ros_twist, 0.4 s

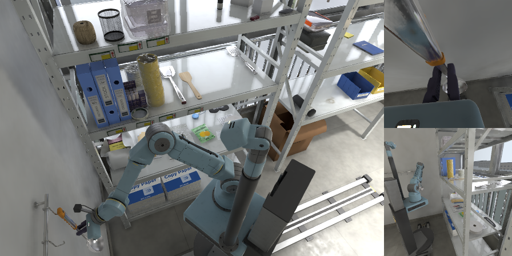R 432 566 1038, 43 76 -48, 86 -50 -2, 13. Base. Camera -160 578 2036, 43 -54 -72, -78 -63 0

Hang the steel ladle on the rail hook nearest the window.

twist: {linear: {x: 0.005, y: 0.008, z: -0.001}, angular: {x: 0.04, y: -0.03, z: 0.01}}
gripper: {position: 0.000}
cmd_vel: {linear: {x: 0.000, y: 0.000}, angular: {z: 0.000}}
